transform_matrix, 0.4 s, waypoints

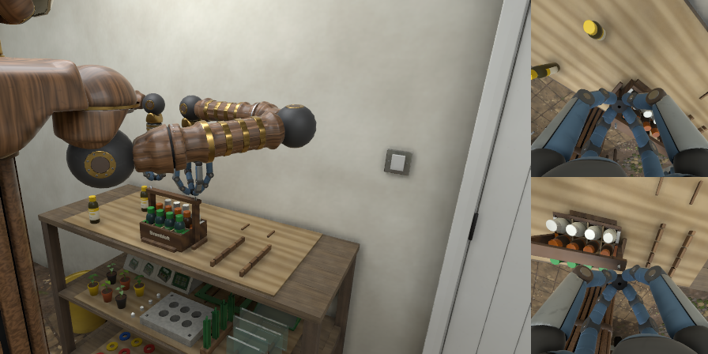R 539 -107 1074, 0 0 -100, -54 -84 0, 21, tips 0 -20 178, 20 -1 178, 0 21 178, -21 0 178. L 616 147 1058, -3 1 -100, 99 -12 -3, 21, tips 0 20 177, 20 0 178, 0 -21 179, -20 0 178. Base. Camera -371 -839 1497, 85 42 -30, 46 -89 5
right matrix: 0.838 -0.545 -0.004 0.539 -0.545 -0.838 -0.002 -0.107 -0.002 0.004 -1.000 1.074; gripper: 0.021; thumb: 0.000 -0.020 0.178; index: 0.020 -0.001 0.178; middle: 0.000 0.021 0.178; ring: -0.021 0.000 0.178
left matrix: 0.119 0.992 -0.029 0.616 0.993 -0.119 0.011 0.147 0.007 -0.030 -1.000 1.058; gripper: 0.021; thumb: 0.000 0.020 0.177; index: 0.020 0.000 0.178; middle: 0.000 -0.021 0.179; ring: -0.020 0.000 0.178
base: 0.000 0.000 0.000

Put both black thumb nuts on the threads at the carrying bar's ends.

right matrix: 0.836 -0.548 -0.002 0.539 -0.548 -0.836 0.003 -0.107 -0.003 -0.002 -1.000 1.074; gripper: 0.007; thumb: 0.000 -0.008 0.171; index: 0.003 0.001 0.168; middle: -0.002 0.004 0.169; ring: -0.004 -0.002 0.169
left matrix: -0.172 0.984 -0.046 0.586 0.985 0.172 0.010 0.121 0.018 -0.044 -0.999 1.078; gripper: 0.007; thumb: 0.000 0.007 0.171; index: 0.001 0.000 0.167; middle: 0.000 -0.001 0.167; ring: -0.002 0.001 0.168
